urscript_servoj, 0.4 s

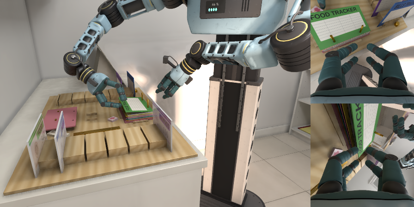R joints 40 75 -76 85 -43 73 37, 338 -304 877, -22 77 -59, -51 43 75, 15, tips 19 -15 131, 19 16 131, -19 15 131, -19 -16 131. L joints 54 0 -112 110 -162 51 -23, 174 -219 886, 6 -70 -71, -91 -34 25, 19, tips 19 18 131, 19 -18 131, -19 -18 131, -19 18 131. Torso joints 768. Base. Camera 894 213 1140, -79 -51 -34, -54 84 -2
servoj([0.7038, 1.3120, -1.3218, 1.4834, -0.7585, 1.2789, 0.6413]) # right
rq_move(220) # right
set_thumb([0.019, -0.015, 0.131]) # right
set_index([0.019, 0.016, 0.131]) # right
set_middle([-0.019, 0.015, 0.131]) # right
set_ring([-0.019, -0.016, 0.131]) # right
servoj([0.9456, 0.0034, -1.9505, 1.9254, -2.8209, 0.8814, -0.3934]) # left
rq_move(211) # left
set_thumb([0.019, 0.018, 0.131]) # left
set_index([0.019, -0.018, 0.131]) # left
set_middle([-0.019, -0.018, 0.131]) # left
set_ring([-0.019, 0.018, 0.131]) # left
set_torso([0.768])
set_base([0.000, 0.000, 0.0000])

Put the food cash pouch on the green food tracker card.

servoj([0.9222, 1.2875, -1.2439, 1.5582, -1.0272, 1.3149, 0.9089]) # right
rq_move(221) # right
set_thumb([0.019, -0.016, 0.131]) # right
set_middle([-0.019, 0.016, 0.131]) # right
rq_move(210) # left
set_index([0.019, -0.018, 0.130]) # left
set_middle([-0.019, -0.018, 0.130]) # left
set_ring([-0.019, 0.018, 0.130]) # left
set_base([0.000, 0.000, -0.0002])
